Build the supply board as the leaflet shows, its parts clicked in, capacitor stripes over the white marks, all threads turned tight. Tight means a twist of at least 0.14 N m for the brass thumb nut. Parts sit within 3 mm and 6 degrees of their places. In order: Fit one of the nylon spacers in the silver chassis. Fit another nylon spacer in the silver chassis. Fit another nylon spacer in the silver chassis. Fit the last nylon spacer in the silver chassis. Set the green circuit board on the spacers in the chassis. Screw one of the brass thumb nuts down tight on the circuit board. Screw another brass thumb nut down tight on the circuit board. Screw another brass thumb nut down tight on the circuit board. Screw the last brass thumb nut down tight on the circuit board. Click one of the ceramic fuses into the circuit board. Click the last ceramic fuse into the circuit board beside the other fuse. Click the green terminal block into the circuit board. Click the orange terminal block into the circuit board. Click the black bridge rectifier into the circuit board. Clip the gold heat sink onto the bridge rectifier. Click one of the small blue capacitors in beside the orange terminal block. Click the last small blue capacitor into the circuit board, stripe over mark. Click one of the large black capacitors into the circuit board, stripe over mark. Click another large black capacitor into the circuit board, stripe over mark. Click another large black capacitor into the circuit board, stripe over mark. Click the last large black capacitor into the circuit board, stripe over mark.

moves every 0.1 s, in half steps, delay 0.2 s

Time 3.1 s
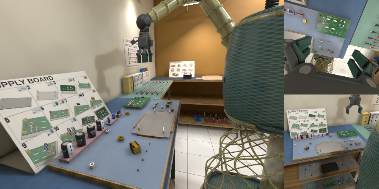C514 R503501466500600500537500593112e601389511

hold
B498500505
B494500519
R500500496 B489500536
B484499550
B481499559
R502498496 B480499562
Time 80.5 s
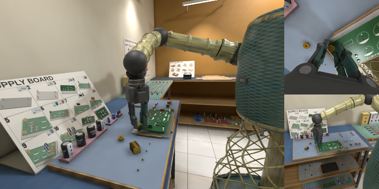C514 R492557374499600500583501556027e526465484

R500500500500400500500e496524509
R500500500503400499500e496522505
R500500500503398499500e496518503
R500500500500398500500e497518505
R500500500500398500500e498522510
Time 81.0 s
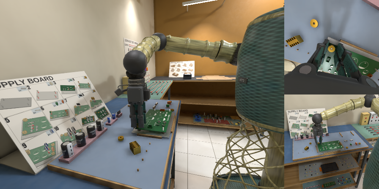C514 R492557374500600500502500600027e525471486

R500500500500400500500
R500500500500400500500e498514504
R500500500502400501500e497520505
R500500500502400501500e497522505
R500500500501400498500
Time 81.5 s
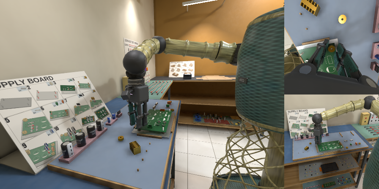C514 R492557374499600500419500558027e525476488

R500500500501398498500e499510502
R498498499500400500500e498516504
R500500500500400500500e498516504
R500500500500400500500e498516504
R500500500500400500500
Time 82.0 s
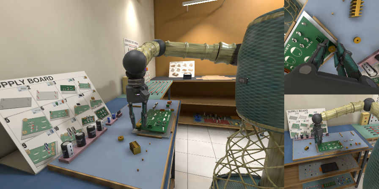C514 R491557374500600500406500466027e524480489

R500500500500400500500e499510502
R500500500500400500500e499512502
R500500500500400500500e499512502
R501498498500400500500e498512499
R501500498502400501500e498512499
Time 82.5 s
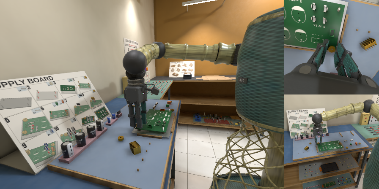C514 R491557374500600500474500403027e524483489

R500502500502400501500e498514499
R500502500500400500500
R500500500500408500486e500504500
R501500498500428500500
R501500498501452498500e499510502
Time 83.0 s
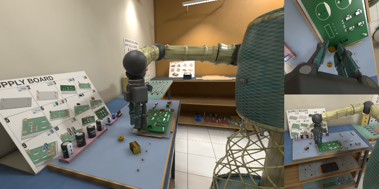C514 R491557374499600500564501423027e524485490

R500500500500478500500
hold
R500500500500500500495
hold
hold
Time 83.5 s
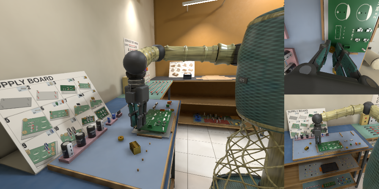C514 R491557374499600500584501446017e524487490

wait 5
R500502500500534500500
R500502500500570500500e500494496
R500502500500588500500e501498503
R500502500500598500500e501494503
R500502500500602500500e501488498
